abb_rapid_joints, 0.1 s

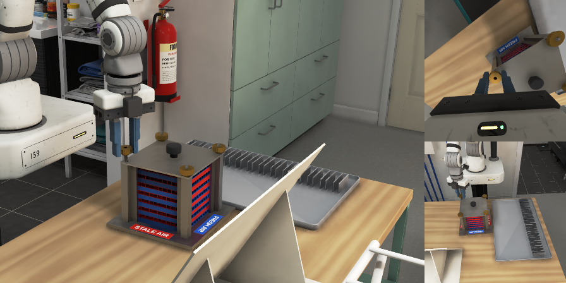R joints 11 15 127 0 37 -165, 451 -77 171, 0 0 -100, 44 90 0, 27. Torso joints 599. Base. Camera 1181 -1059 643, -45 82 -35, 87 49 3
MoveAbsJ [11.2,15.5,127.1,0.1,37.4,-165.1], vmax, fine, tool0;
g_MoveTo 27.0;
Set_torso [599.3];
Set_base [0.0,0.0,0.0];

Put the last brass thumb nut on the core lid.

MoveAbsJ [11.1,16.0,127.3,0.0,36.7,-165.0], vmax, fine, tool0;
g_MoveTo 17.2;
Set_base [-0.1,0.0,0.0];
